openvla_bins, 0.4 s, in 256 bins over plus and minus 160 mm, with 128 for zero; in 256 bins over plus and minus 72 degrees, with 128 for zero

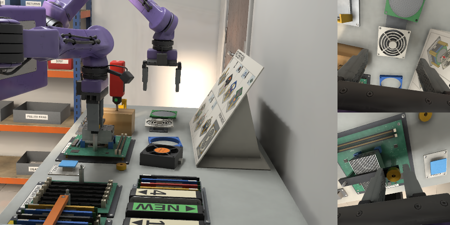R -193 30 1189, -4 97 24, -8 24 -97, 35. L -25 -83 1478, -4 97 24, 100 4 -1, 94. Base. Camera 415, 4 -97 -24

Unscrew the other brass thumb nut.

128 128 128 125 211 149 96 128 128 128 128 128 128 255 128 128 128
